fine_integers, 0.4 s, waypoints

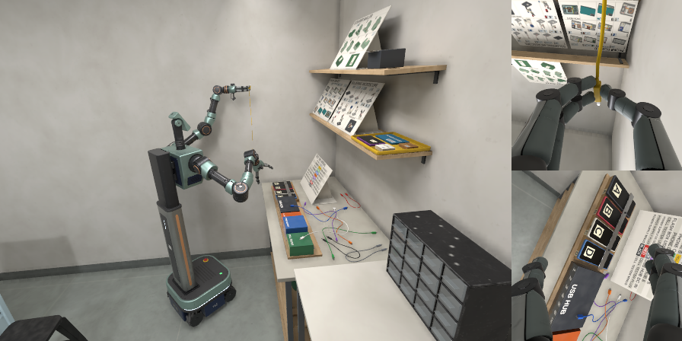R 505 -346 1072, 58 9 -81, 82 -9 57, 126, tips 0 -75 146, 12 74 147, -12 74 147. L 642 -77 1670, 68 -73 -1, 73 68 0, 3, tips 0 12 145, 12 -9 147, -12 -8 146. Base. Camera -717 -1699 1800, 60 72 -35, 74 -66 -8
50458,-34595,107168,19695,18460,7169,12610,0,-7490,14558,1152,7365,14673,-1151,7365,14673,64202,-7653,167033,6466,14865,-6392,311,0,1166,14494,1152,-889,14663,-1151,-820,14647,0,0,0

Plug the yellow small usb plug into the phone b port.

50842,-33551,107068,20108,18309,7881,12493,0,-6990,14558,1151,6865,14673,-1151,6865,14673,64156,-7638,167000,6466,14862,-6392,0,0,-70,13969,1152,127,14237,-1152,200,14223,-5,-1,2
